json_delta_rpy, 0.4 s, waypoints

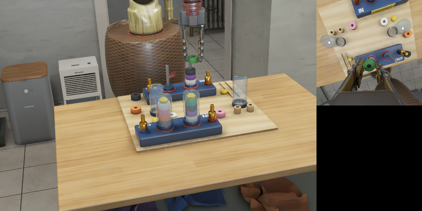R 509 -156 183, 1 -1 -100, -64 -77 0, 38. Base. Camera 1724 -1244 769, -72 54 -44, 62 78 -6

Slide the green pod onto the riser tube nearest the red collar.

{"arm": {"position": {"x": -12.3, "y": 2.9, "z": -2.4}, "rotation": {"roll": 0.1, "pitch": 0.0, "yaw": -0.3}, "grip": 0.27}, "base": {"forward": 0.3, "left": -0.2, "turn_left": 0.0}}
